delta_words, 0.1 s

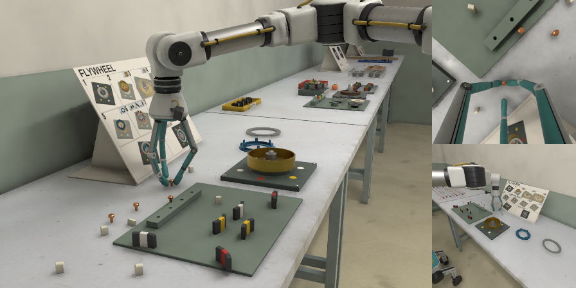R -105 347 965, 0 100 1, -99 0 15, 32, tips 0 -12 200, 11 7 200, -36 21 199. Base. Camera 356, 0 26 96, 100 0 0

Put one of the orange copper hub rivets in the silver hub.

R close 16t500504499i497497499m500500500 B500500500
